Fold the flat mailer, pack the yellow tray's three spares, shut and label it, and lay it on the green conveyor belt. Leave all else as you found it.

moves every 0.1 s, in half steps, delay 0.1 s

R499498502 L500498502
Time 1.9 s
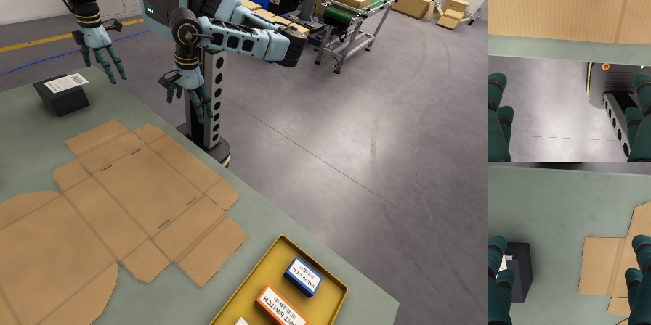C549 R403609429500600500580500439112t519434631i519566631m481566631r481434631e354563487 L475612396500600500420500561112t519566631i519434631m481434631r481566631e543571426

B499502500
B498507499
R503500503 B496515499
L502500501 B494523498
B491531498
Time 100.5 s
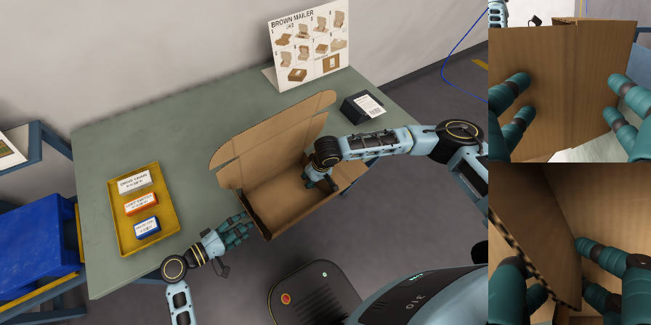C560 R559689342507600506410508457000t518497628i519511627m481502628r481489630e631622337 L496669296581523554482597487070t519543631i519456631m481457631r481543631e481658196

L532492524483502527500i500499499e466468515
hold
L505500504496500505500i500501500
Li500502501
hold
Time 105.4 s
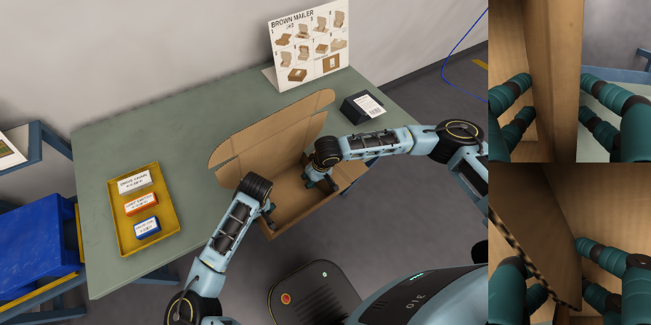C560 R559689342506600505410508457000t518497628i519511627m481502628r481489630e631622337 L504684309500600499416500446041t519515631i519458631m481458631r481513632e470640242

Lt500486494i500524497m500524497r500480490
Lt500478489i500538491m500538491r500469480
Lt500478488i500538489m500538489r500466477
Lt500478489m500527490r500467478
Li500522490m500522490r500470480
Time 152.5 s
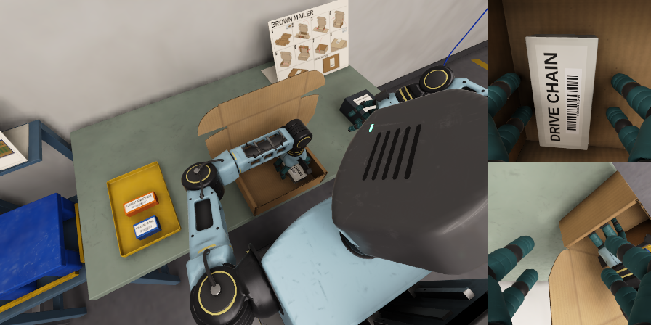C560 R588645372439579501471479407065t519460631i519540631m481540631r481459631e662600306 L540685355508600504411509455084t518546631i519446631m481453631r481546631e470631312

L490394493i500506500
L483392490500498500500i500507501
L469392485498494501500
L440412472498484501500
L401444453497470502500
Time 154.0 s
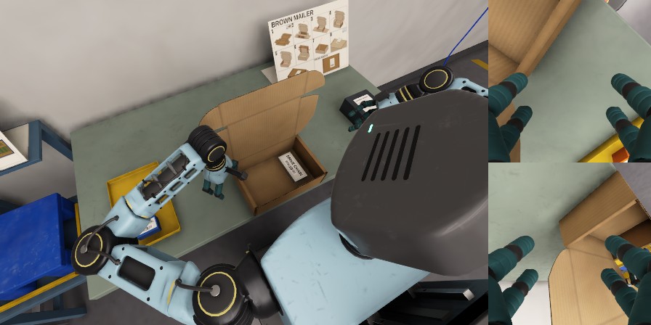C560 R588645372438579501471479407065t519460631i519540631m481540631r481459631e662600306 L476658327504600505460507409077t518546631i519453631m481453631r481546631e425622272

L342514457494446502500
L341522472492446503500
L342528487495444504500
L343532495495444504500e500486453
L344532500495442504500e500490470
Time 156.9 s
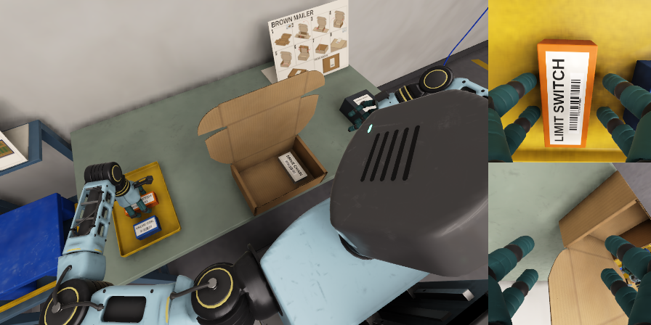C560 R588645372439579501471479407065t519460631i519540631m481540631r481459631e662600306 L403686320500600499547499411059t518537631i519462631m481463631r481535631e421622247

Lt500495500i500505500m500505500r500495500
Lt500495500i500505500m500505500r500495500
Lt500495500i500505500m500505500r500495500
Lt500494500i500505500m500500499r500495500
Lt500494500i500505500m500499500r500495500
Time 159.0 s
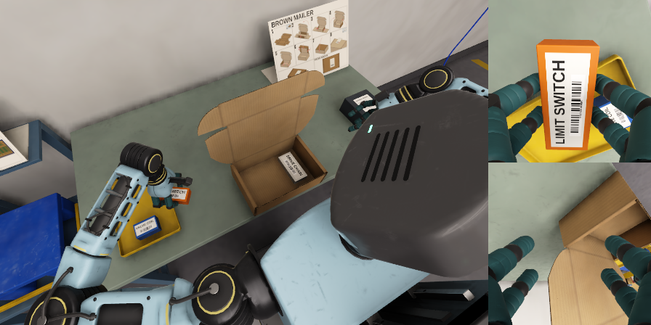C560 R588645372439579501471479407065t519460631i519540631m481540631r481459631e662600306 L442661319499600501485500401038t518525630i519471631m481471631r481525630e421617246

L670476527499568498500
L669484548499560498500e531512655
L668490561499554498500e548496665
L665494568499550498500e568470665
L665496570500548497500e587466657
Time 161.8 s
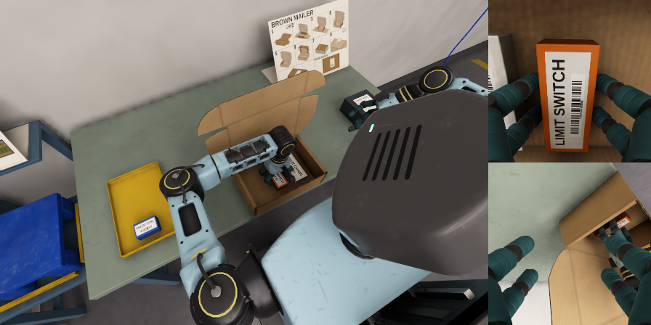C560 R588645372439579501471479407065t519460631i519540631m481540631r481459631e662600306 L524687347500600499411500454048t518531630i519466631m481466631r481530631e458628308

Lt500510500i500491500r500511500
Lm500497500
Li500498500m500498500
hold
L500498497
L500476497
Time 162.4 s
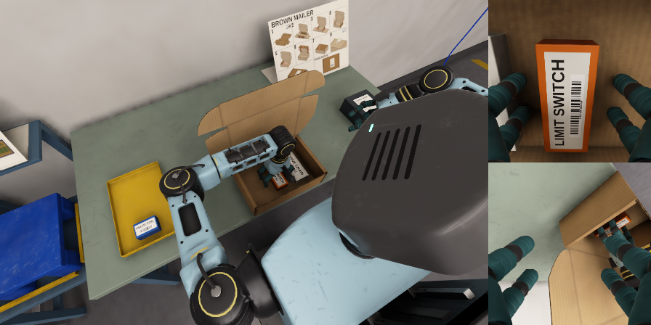C560 R588645372439579501471479407065t519460631i519540631m481540631r481459631e662600306 L524687347500600499411500454079t518547631i519453631m481452631r481547631e458628308

L500440497
L499408498
L499390498i500500499m500501500
L488388494500496500500i500501500
L469392485500490500500
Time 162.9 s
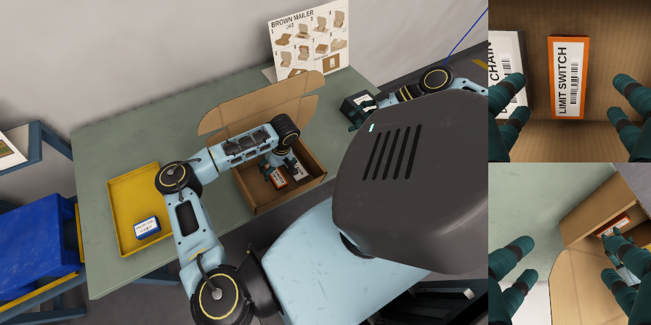C560 R588645372438579501471479407065t519460631i519540631m481540631r481459631e662600306 L524672347500600500411500454079t518547631i519452631m481452631r481547631e457623309

L436414470498476501500
L394446453498460501500e413466445
L362476440497446502500e389466415
L343492431497440502500e379472388
L338498427494436502500
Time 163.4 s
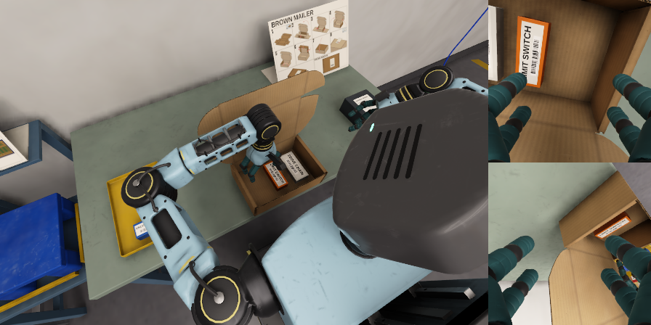C560 R588645372438579501471479407065t519460631i519540631m481540631r481459631e662600306 L506659339500600500425500434079t518547631i519453631m481452631r481547631e444616301

L338500427494436502500
L339500429494436502500
L341502428495436504500
L341506428495436504500
L344514428494436502500
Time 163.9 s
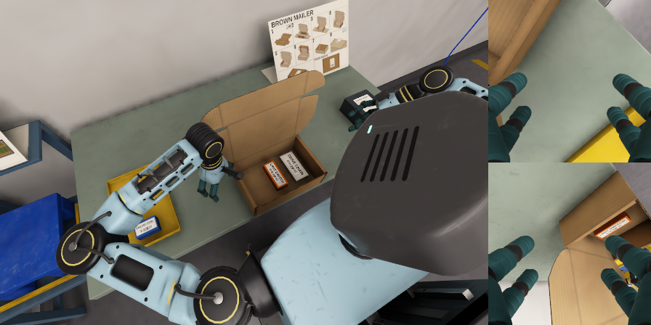C560 R588645372438579501471479407065t519460631i519540631m481540631r481459631e662600306 L472658325501600498462498408079t518547631i519453631m481452631r481547631e424614272

L345522430496434501500
L349530432497434502500
L352536432495432504500
L355540433495432504500
L353540434495432504500
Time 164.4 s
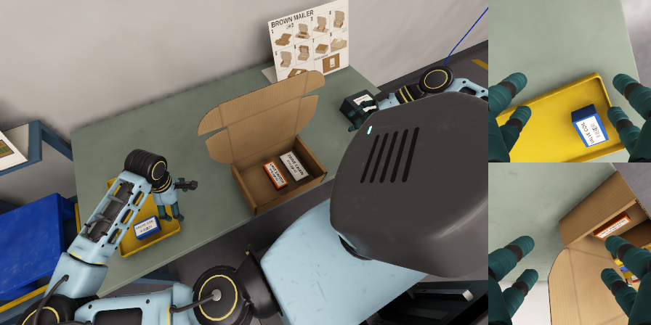C560 R588645372438579501471479407065t519460631i519540631m481540631r481459631e662600306 L440664311502600496508495400079t518547631i519453631m481452631r481547631e421613241

L353540434495432504500
L378534445497444502500
L423520462498464504500
L466510480500484503500
hold
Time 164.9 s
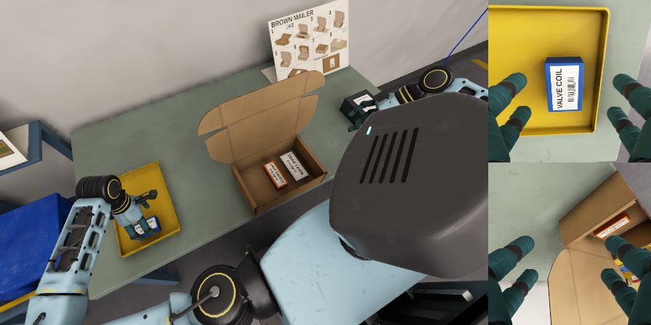C560 R588645372439579501471479407065t519460631i519540631m481540631r481459631e662600306 L416671300504600494546493411079t518547631i519453631m481452631r481547631e424612228

hold
hold
L493520498t500494500i500505500m500505500r500495500
L489542495
L488556494t500494500m500505500r500495500
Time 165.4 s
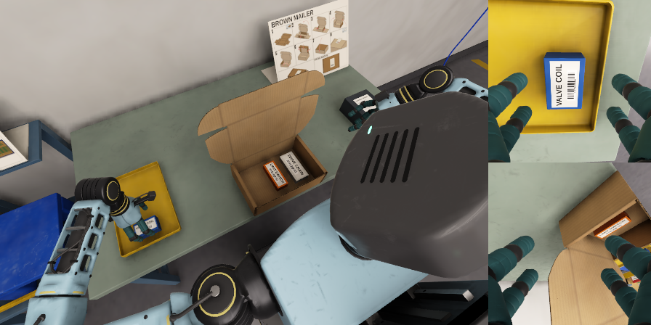C560 R588645372439579501471479407065t519460631i519540631m481540631r481459631e662600306 L415673300503600494547493412074t518545631i519455631m481454631r481545631e424611227

L491558494t500494500i500505500m500505500r500495500
L495556494t500494500i500505500m500505500r500495500
L501552494t500495500m500505500r500495500
L502536496t500495500i500505500m500505500r500495500
Lt500495500i500505500m500505500r500495500
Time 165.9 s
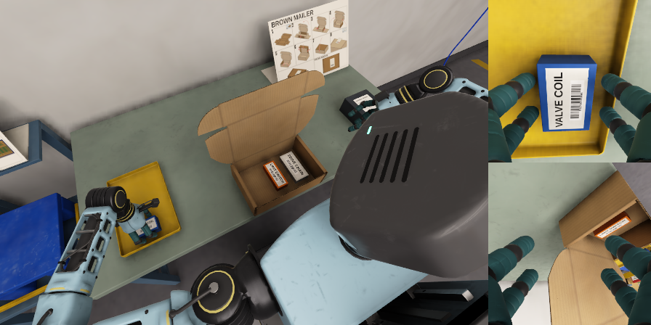C560 R588645372439579501471479407065t519460631i519540631m481540631r481459631e662600306 L413685299503600494547493412059t518536631i519461631m481461631r481538631e424613228

Lt500495500i500505500m500505500r500495500
L502500499t500495500i500505500m500505500r500495500
Lt500495500i500505500m500505500r500495500
Lt500495500i500505500m500505500r500495500
Lt500501500i500500499m500499500r500495500
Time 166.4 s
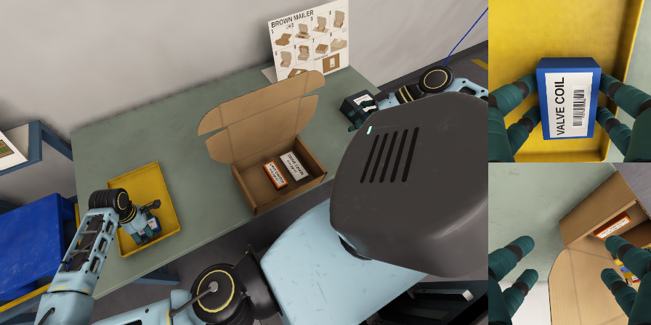C560 R588645372439579501471479407065t519460631i519540631m481540631r481459631e662600306 L414686299503600494547494412048t518530631i519466631m481466631r481532631e424614228

Lt500501500m500499500r500495500
Lt500495499i500508499m500508499r500493499
Lt500485496i500523495m500523494r500480494
Lt500477493i500535489m500536488r500468488
Lt500476492i500537486m500537486r500464485
L502480499
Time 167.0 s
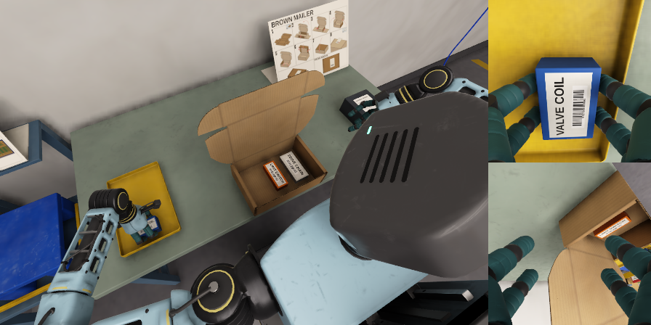C560 R588645372439579501471479407065t519460631i519540631m481540631r481459631e662600306 L414686299503600494547494412044t518528630i519468631m481468631r481528631e424614228

L502446499
L516416505500508500500
L542404514500524500500
L573412526498542501500
L601430537497558500500
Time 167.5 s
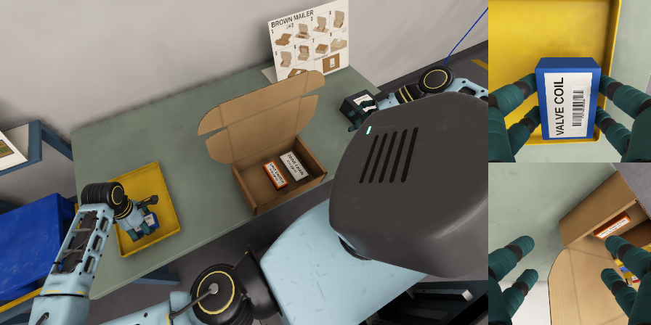C560 R588645372439579501471479407065t519460631i519540631m481540631r481459631e662600306 L415677299503600495545494411044t518528630i519468631m481468631r481528631e424612227

L622448545497568500500e482502557
L630458549497574500500
L633460550497576500500
L634462548497578500500
L639464552499578498500
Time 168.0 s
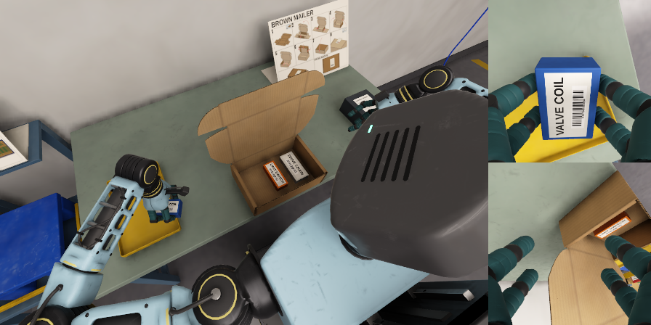C560 R588645372439579501471479407065t519460631i519540631m481540631r481459631e662600306 L439663309499600493497492400044t518528630i519468631m481468631r481528631e421613239

L646468554499576498500e508504640
L652474560499572498500
L658482563499570498500e541492665
L661488566499566498500e558482665
L663492567499564498500e578476661
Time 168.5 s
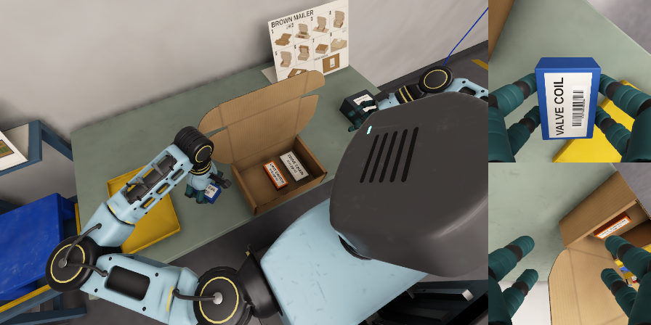C560 R588645372439579501471479407065t519460631i519540631m481540631r481459631e662600306 L470657322494600493446491417044t518528630i519468631m481468631r481528631e423614269

Re500496500 L660498567499562498500e593464648
L657502566502560499500e604466632
L632526555502550499500
L590560536502534499500
L547590517
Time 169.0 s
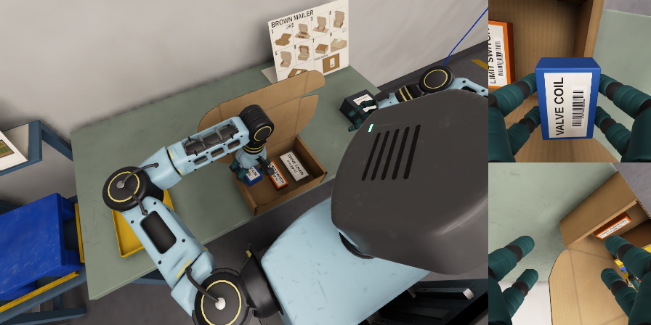C560 R589645372439579501471479407065t519460631i519540631m481540631r481459631e662600306 L502658336491599494415489448044t518528630i519468631m481468631r481528631e442608300

L518608504502508496500
L504608499
L500600497
L500582497
L500564497
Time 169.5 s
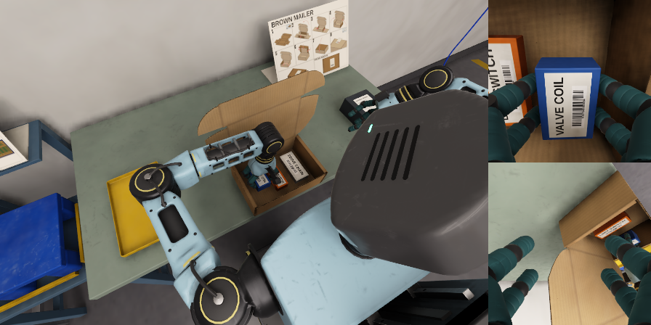C560 R588645372439579501471479407065t519460631i519540631m481540631r481459631e662600306 L508678339492600495411490455044t518528630i519468631m481468631r481528631e447618303

L500542497
L499524496
hold
hold
L499504498
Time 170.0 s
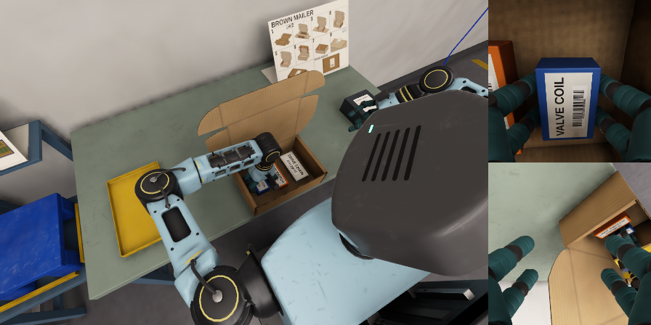C560 R588645372439579501471479407065t519460631i519540631m481540631r481459631e662600306 L509686339492600496411491455044t518528630i519468631m481468631r481528631e447622303

hold
Lt500483495i500528491m500528491r500473490
Lt500494499i500510498m500510498r500491498
Lt500501500i500499500m500499500r500501500
Lt500503500i500497500m500497500r500503500
Lt500504500i500495500m500495500r500504500
Lt500507500i500493500m500493500r500508500
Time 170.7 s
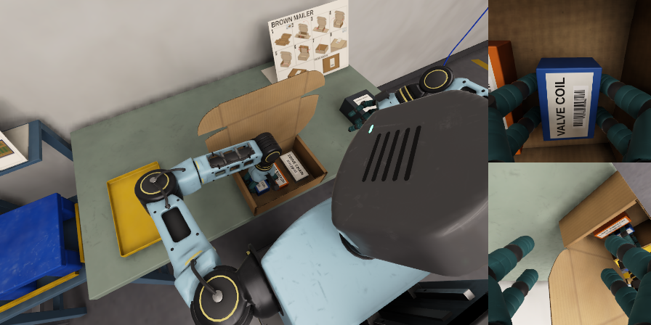C560 R588645372439579501471479407065t519460631i519540631m481540631r481459631e662600306 L509687339493600496411491455048t518531630i519467631m481467631r481531631e447622303

Li500493500m500493500
Lm500494500r500504500
Li500496500
L498498497t500502500
L499490498t500502501i500498501e504488505
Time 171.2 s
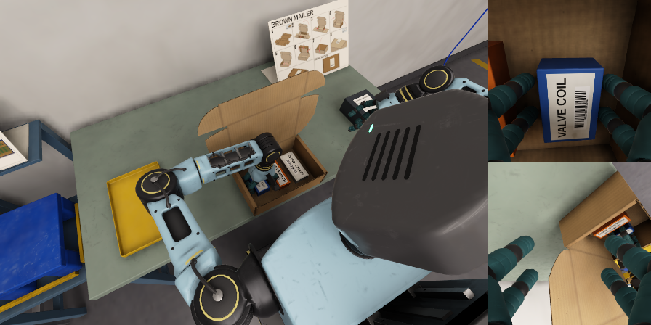C560 R588645372439579501471479407065t519460631i519540631m481540631r481459631e662600306 L509687339492600495411491455061t518537630i519460631m481460631r481537631e447622303

L502460499m500499501
L504428499i500501500m500502500
L507404500t500498500i500503500m500504500r500497500
L508396501t500491499i500514499m500515499r500487499
L502392499502502499500t500498500i500503500m500504500r500497500
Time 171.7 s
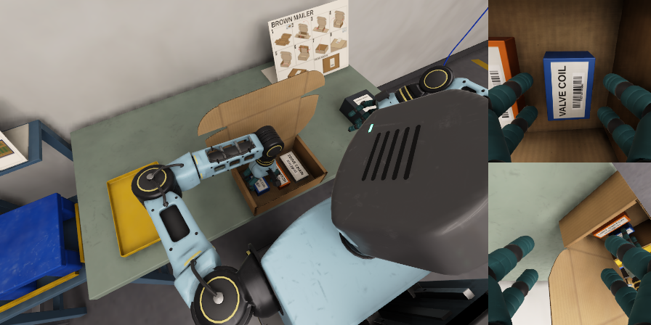C560 R588645372439579501471479407065t519460631i519540631m481540631r481459631e662600306 L509678339492600496411491455063t518538631i519459631m481460631r481537631e447617304

L489396491504506495500t500501500i500501500m500500501r500503500
L454418471511514485500m500496500
L419444450517524475500m500497500
L393466434521530467500t500501500e374508344
L383476427524534465500e382514307
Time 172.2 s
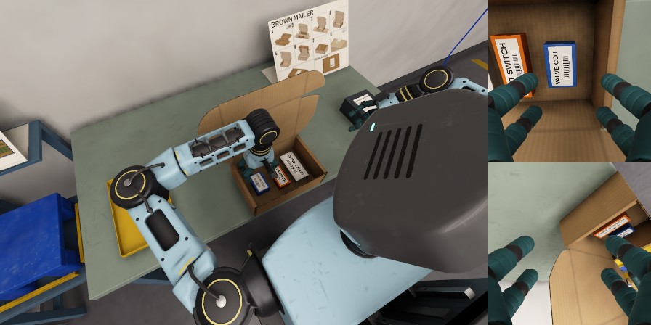C560 R589645372438579501471478407065t519460631i519540631m481540631r481459631e662600306 L504658336499600502408500461057t518536631i519463631m481464631r481536631e439611296

L380478427529536469500e406510282
Re500496503 L383476427537536476500e440502262
L384472429544538483500
L384470429551538488500
L384470429554540493500
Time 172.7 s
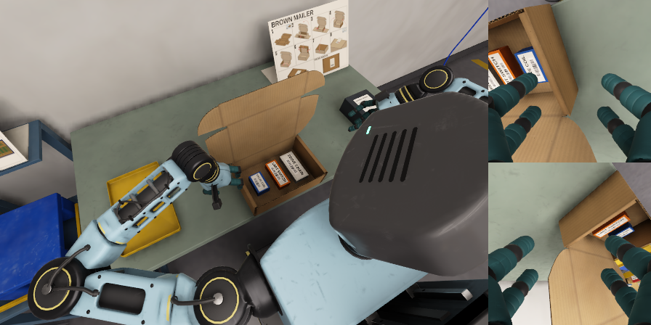C560 R588645372438579501471479407065t519460631i519540631m481540631r481459631e662600306 L480653322524595522404527490058t518537631i519463631m481463631r481537631e420612251

L392470433554536496500
L424476454540526498500
hold
L485496493
hold
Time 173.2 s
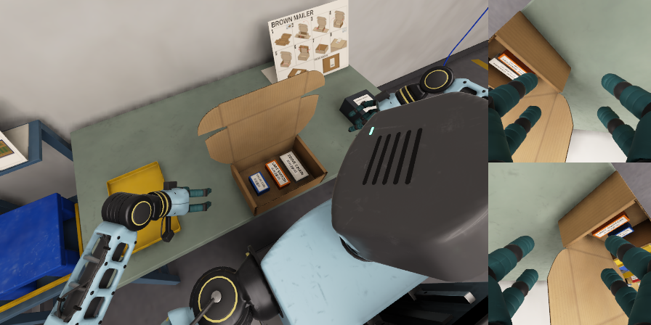C560 R588645372438579501471479407065t519460631i519540631m481540631r481459631e662600306 L462647311535582545407529521058t518537631i519463631m481463631r481537631e432606211

hold
hold
B497499500
B487495499
B472489498
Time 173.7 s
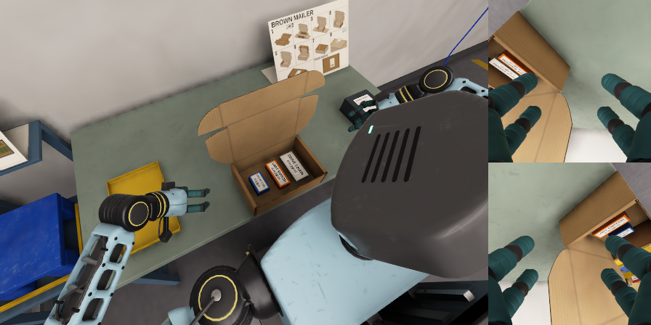C560 R588645372439579501471479407065t519460631i519540631m481540631r481459631e662600306 L461647311536582545407529521058t518537631i519463631m481463631r481537631e433605210

B459485497
B451481497
B446479497
B446479497
B450482497
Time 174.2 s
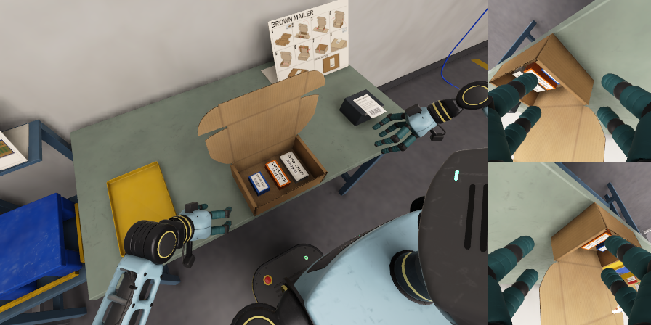C560 R607645355439579502470479407065t519460631i519540631m481540631r481459631e680600289 L479647296536582545407529522058t518537631i519463631m481463631r481537631e450605195

B459485497
B471489498
B486494499
hold
hold
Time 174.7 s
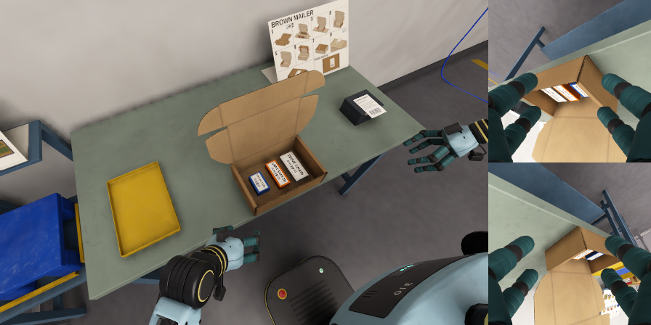C560 R624645341438579503469479407065t519460631i519540631m481540631r481459631e695600275 L495647282536582545407528523058t518537631i519463631m481463631r481537631e464605183

hold
hold
hold
hold
hold
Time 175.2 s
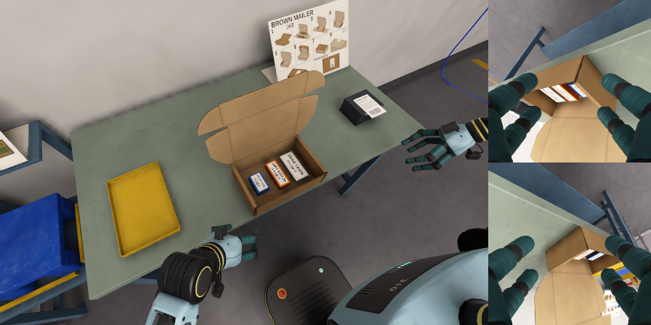C560 R622645342439579503469479407065t519460631i519540631m481540631r481459631e695600275 L494647283536582544407529523058t518537631i519463631m481463631r481537631e464605183

hold
hold
hold
R470492527505492506500t500508500i500491500m500492500r500509500 L479490535510512500500t500492500i500508500m500508500r500492500
R440484556508484511500t500512500i500488500m500488500r500512500 L458480575522524499500t500488500i500512500m500512500r500488500
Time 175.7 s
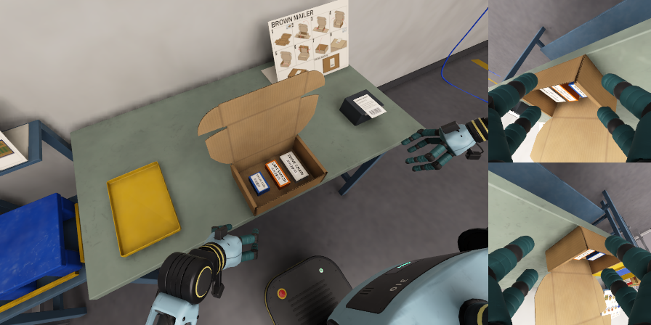C560 R622645342439579502469479407065t519460631i519540631m481540631r481459631e695600275 L494647283536582544407529523058t518537631i519463631m481463631r481537631e464605183

R414480580512476516500t500512500i500488500m500488500r500512500 L440474605530532500500t500489500i500512500m500512500
R406480588513474518500t500504500i500496500m500496500r500504500 L436472616533534501500t500494498i500510498m500510498r500490498
R406478588514474519500t500508498i500488498m500489498r500512498 L436470616534534500500t500497500i500504500m500504500r500496500
R406476585514476519500t500504500i500495500m500495500r500505500 L436468613534534500500t500492498i500512497m500512497r500489497
R408476584514476519500 L436468613536534501500t500501501i500500501m500500501r500501501
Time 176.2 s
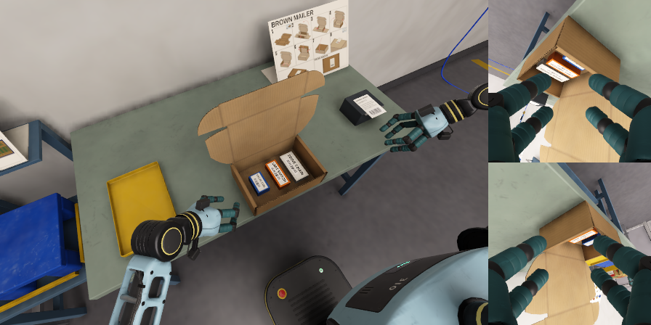C560 R609642355432573498484482403042t519471631i519529631m481530631r481470631e691605297 L484643300545575549413524544033t518525630i519475631m481476630r481524630e456609199

R406476585514476519500t500509498i500487497m500487497r500513497 L436468613536534501500t500501501r500502501
R406476585514476519500t500501500i500500501m500500501r500500501 L438468615536534501500e492520625
R405476587514476519500t500499500 L436468616534534500500t500501500e503512634
R406476585514476519500m500506501 L436468616536532501500
R406476585514476519500i500503500r500497500 L441470610533530501500i500499500m500499500
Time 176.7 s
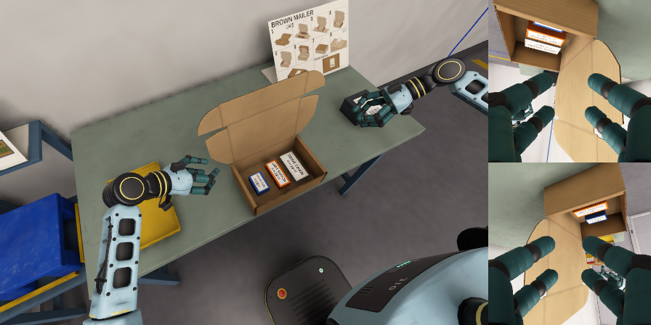C560 R587636375423563489507491401027t519478631i519521631m481521631r481479631e676612321 L470635327561561551430509571031t518524631i519477631m481477631r481524631e452614225

R408476587516476518500m500501500 L461480575526522501500
R411476582516478518500e367500572 L482490540
R436482554512484513500 L495494511
hold
hold
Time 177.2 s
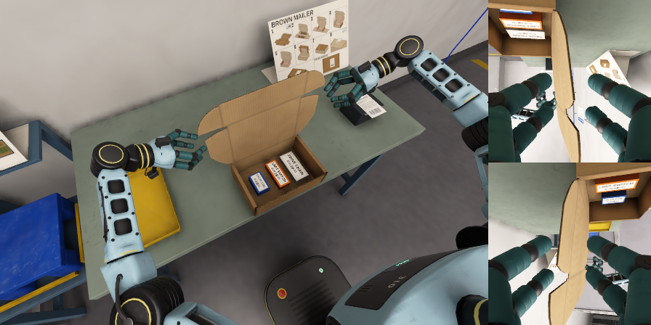C560 R568632393418554480525502403032t519476631i519524631m481524631r481476631e651615337 L462632342568553550442497581032t518524631i519476631m481476631r481524631e457614245

R500498500501502502500
hold
hold
R489506495t500504500i500496500m500495500r500504500 L511508505t500495500i500506500m500505500r500495500
R480512493 L520514510
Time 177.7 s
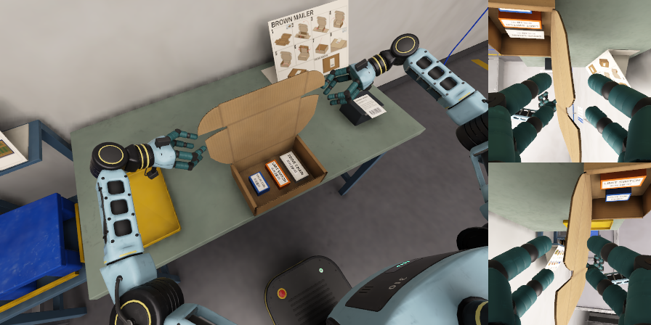C560 R567631394418553480525503403032t519476631i519524631m481524631r481476631e649614338 L462631342568553551442497581033t518524631i519476631m481476631r481524631e457614245

R472518488t500504500i500496500m500495500r500504500 L528518514m500505500r500495500
R469520491t500504500i500496500m500495500r500504500 L530518518499498498500t500495500i500506500m500505500r500495500
R469520491499500498500t500504500i500496500m500495500r500504500 L529520519t500495500i500506500m500505500r500495500
R469520491t500504500i500496500m500495500r500504500 L529520519i500506500m500505500r500495500
R469520488t500504500i500496500m500495500r500504500 L530520518t500495500i500506500m500505500r500495500
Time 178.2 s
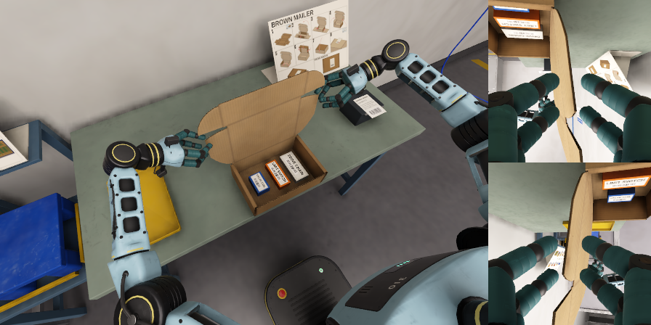C560 R561635392418553480525503403020t519482631i519518631m481517631r481481631e647616339 L466635346568553551441497581017t518517631i519484631m481483631r481517631e457616247

R470520490t500504500i500496500m500495500r500504500 L529518516t500495500i500506500m500505500r500495500
R480514493t500504500i500496500m500495500r500504500 L520512510498500501500i500506500m500505500r500495500
R490506493500502500500t500504500i500496500m500495500r500504500 L511506502498496501500t500495500i500506500m500505500r500495500
R501500482500518500500t500504500i500496500m500495500r500504500 L513500488498480501500t500495500i500506500m500505500r500495500e483496460
R509496469499534498500t500504500i500496500m500495500r500504500 L520498473497464502500t500495500i500501500m500505500r500495500
